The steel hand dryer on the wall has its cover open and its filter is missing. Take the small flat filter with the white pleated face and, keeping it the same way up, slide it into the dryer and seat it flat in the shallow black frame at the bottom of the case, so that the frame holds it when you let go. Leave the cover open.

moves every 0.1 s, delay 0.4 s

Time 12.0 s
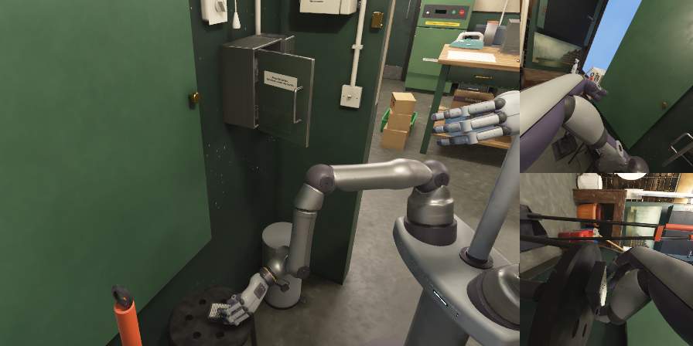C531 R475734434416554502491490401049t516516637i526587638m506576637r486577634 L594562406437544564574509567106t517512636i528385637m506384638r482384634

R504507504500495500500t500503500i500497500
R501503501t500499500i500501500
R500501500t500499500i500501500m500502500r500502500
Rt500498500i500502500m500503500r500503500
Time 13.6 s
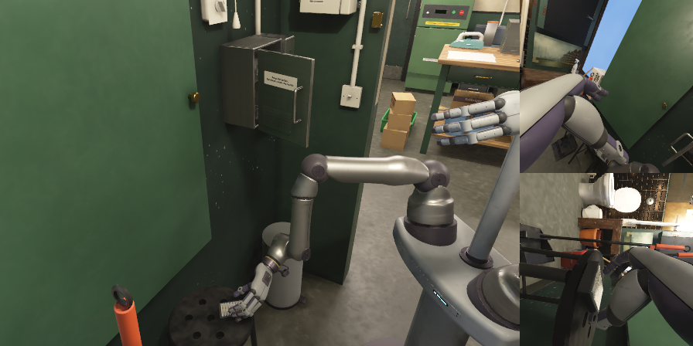C531 R480734439418556490503487401088t516500637i527605638m506603638r484603634 L594562406437544564574509567106t517512636i528385637m505384638r482384634

R499499498499519496500t500493496i501505496m500506496
R498499498499518496500
R498500498499518496500
R498500497499518497500
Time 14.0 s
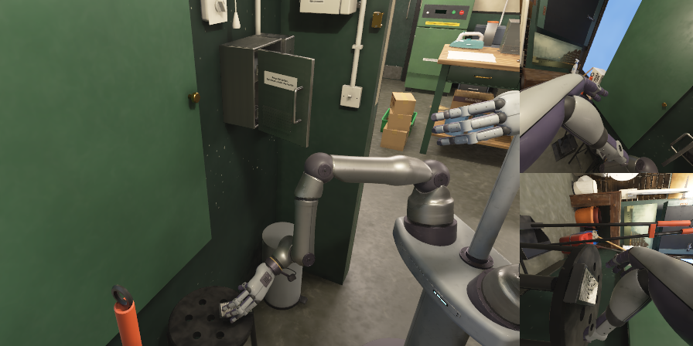C531 R480732439422561510476485404106t517480632i529622633m506623634r482622630 L594562406437544564574509567106t517512636i528385637m506384638r482384634

R498500497498519497500
R498500498498518496500t500501500
R498501498499518496500
R497501498499518496500
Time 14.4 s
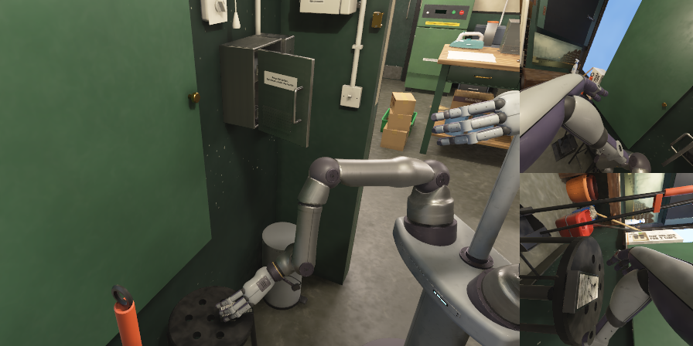C531 R479732439430566529450485415106t517477630i529624631m505625632r481626628 L594562406437544564574509567106t517512636i528385637m505384638r482384634

R497501497498518496500
R497501498498518496500
R497501498499518496500
R497501499498518496500
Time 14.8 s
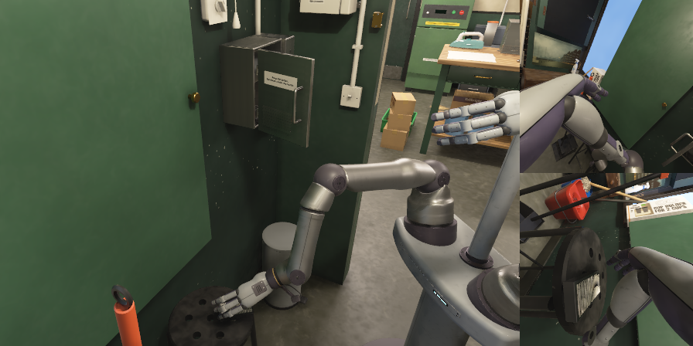C531 R479732439444571544428486432106t517478630i529624631m506625632r481626628 L594562406437544564574509567106t517512636i528385637m505384638r482384634

R497502498498518497500
R497502498498517497500
R497502499498515497500
R498501500499510497500
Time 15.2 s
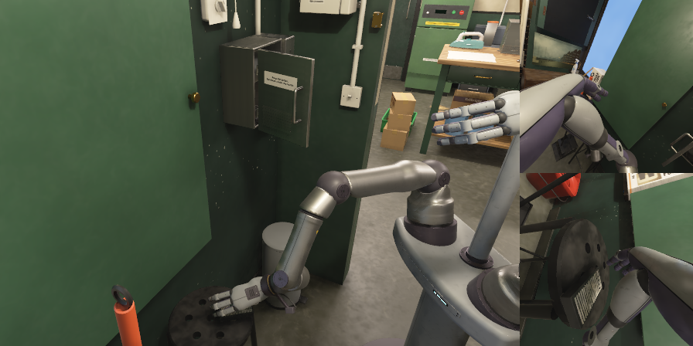C531 R478733439463575555412489455106t517478630i529624631m506625632r481626628 L594562406437544564574509567106t517512636i528385637m505384638r482384634

hold
R500500500500501500500
hold
hold
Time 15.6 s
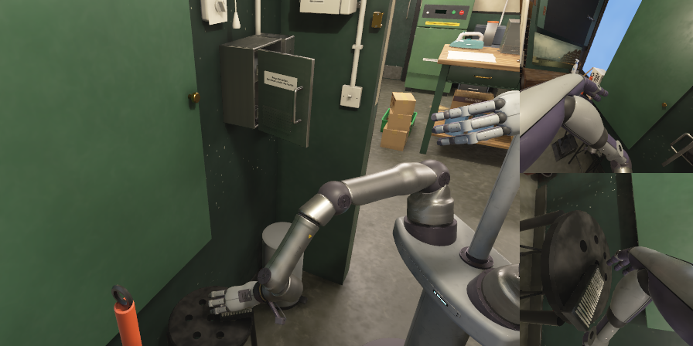C531 R478734439479578559403492475106t517478630i529624631m506625632r481626628 L594562406437544564574509567106t517512636i528385637m505384638r482384634

R501505501r500498501
R502509502t500504502i500498501m500499501
R501510502t500500501i500501500m500500501
R500507501t500503501i500498500m500499500
R500505501t500504501i500498501m500498500
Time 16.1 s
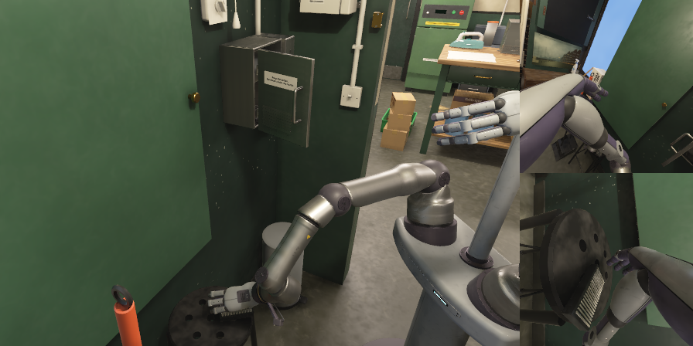C531 R478734439479578559403492476106t517478630i529624631m505625632r481626628 L594562406437544564574509567106t517512636i528385637m506384638r482384634

Rt500499499i500499500m500499500
Rt500501500i500499501m500498501
Rt500498499i500501500m500499501r500497501
Rt500504504i499495504m500494504r501492504
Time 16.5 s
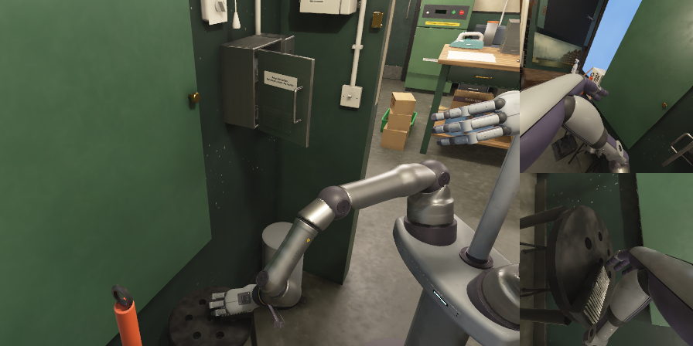C531 R478738440479578560403492476106t517481632i529623632m505625633r482624629 L594562406437544564574509567106t517512636i528385637m505384638r482384634

Rt500508505i499490505m500489504r501488504
Rt500511505i499488505m500489504r501490503
Rt500513502i499488502m500490501r501491501
Rt500501500i500503499m500490500r501489500
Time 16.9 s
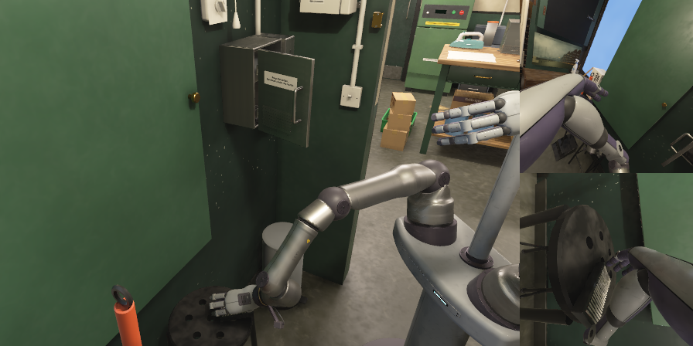C531 R478738440479578559403492476106t516482632i529622634m505621634r482620631 L594562406437544564574509567106t517512636i528385637m505384638r482384634

Rt500498500m500488500r501488500
Rt500506502i499494502m500500501r500497500
Rt501512502i499489502m500503500
Rt501512502m500504500
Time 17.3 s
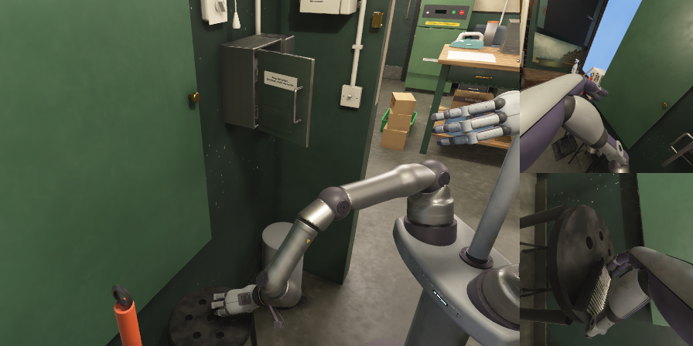C531 R478738440479578559403492476105t516489636i528614637m505607637r483607634 L594562406437544564574509567106t517512636i528385637m506384638r482384634

Ri499492502
hold
Rt501508502
hold
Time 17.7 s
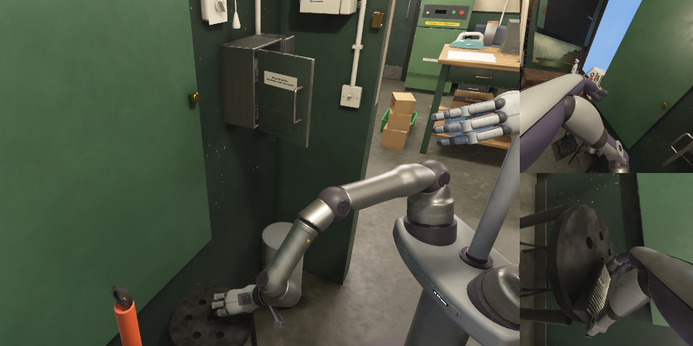C531 R478738440479578559403492476103t516491636i528614637m505606638r484603634 L594562406437544564574509567106t517512636i528385637m505384638r482384634

hold
R500493500
R500486500
R500483500
R500485500
R500491499
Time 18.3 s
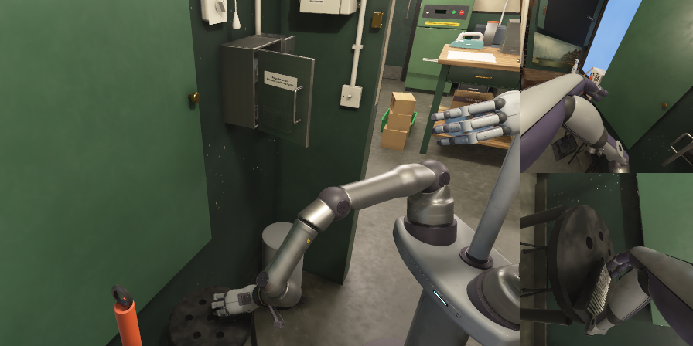C531 R478738440479578559403492476103t516491636i528614637m506606638r484603634 L594562406437544564574509567106t517512636i528385637m506384638r482384634

hold
hold
hold
R501493501
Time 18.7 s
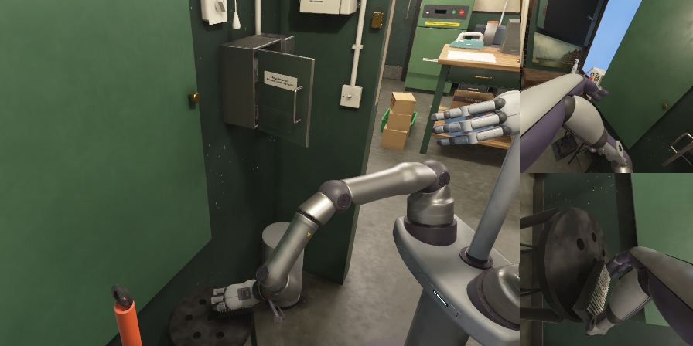C531 R478731440479578559403492476103t516491636i528614637m506606638r484603634 L594562406437544564574509567106t517512636i528385637m505384638r482384634

R503485502
R508479506501499500500
R515478512502498500500
R522476521503497501500
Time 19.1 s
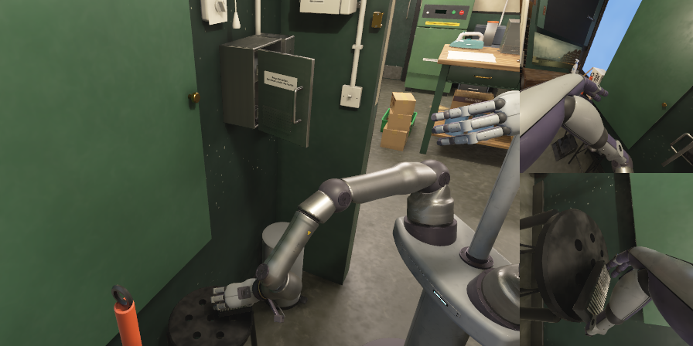C531 R478730440479578560403492476103t516491636i528614637m506606638r484603634 L594562406437544564574509567106t517512636i528385637m506384638r482384634

R527476530503495502500
R529477536503493502500t499509502
R529479541502490502500
R526482545501487501500
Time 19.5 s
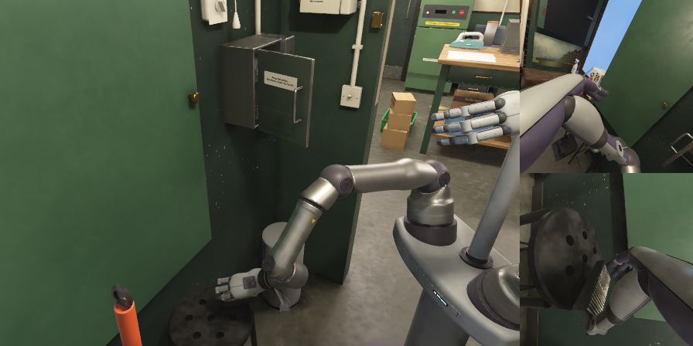C531 R484721445476576561404492472103t516491636i528614637m505606638r484603634 L594562406437544564574509567106t517512636i528385637m506384638r482384634

R524485548500485500500
R521489547499484499500t502508502
R518492546498483498500
R516495543497483497500
